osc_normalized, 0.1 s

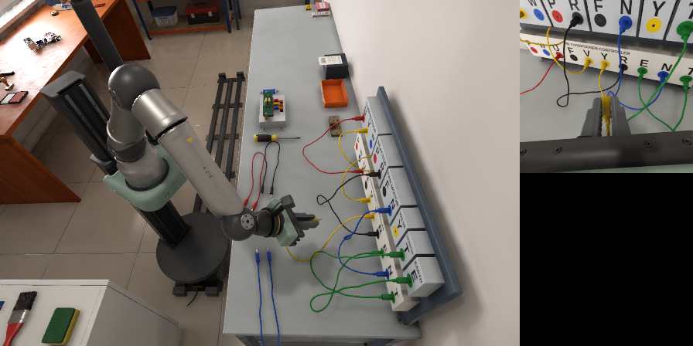R 676 58 1029, 50 65 -58, 79 -61 -1, 11. Base. Camera 809 -284 1710, -39 48 -79, 84 53 -10

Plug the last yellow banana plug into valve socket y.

[0.125, 0.029, 0.030, 0.002, 0.001, -0.143, 1.00, 0.000, 0.000, 0.000]
